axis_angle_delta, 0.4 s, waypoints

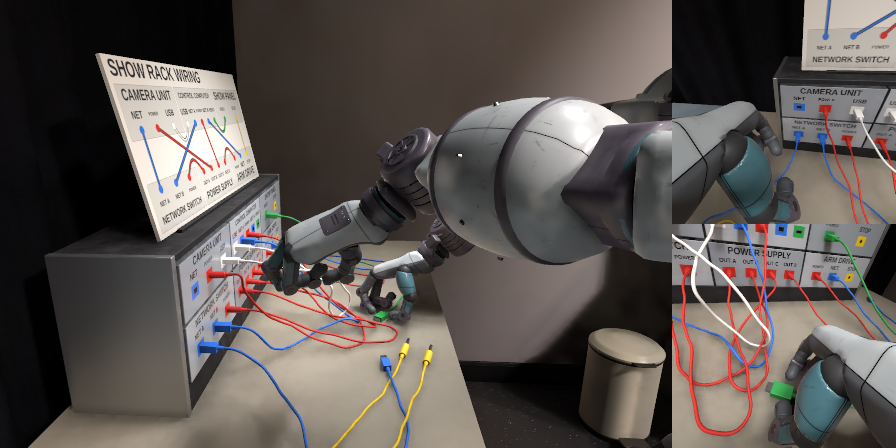R 676 -186 799, 21 34 -92, 84 -54 0, 19, tips 24 31 133, 26 86 135, 9 54 93. L 789 122 1001, 20 -43 -88, -91 -42 0, 21, tips 24 -29 133, 25 -87 135, 9 -54 92. Base. Camera 690 763 1275, 9 -96 -26, -100 -9 -1

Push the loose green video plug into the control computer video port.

right position: 0.1 -0.1 -0.4; rotation: 0.08 -0.74 -0.67 0.1; gripper: 1.6; thumb: 0.0 0.3 0.1; index: 0.0 -0.3 0.1; middle: 0.0 0.0 0.0
left position: 0.0 0.0 0.0; gripper: 2.2; thumb: 0.1 -0.1 0.0; index: 0.0 -0.1 0.0; middle: 0.0 0.0 0.0
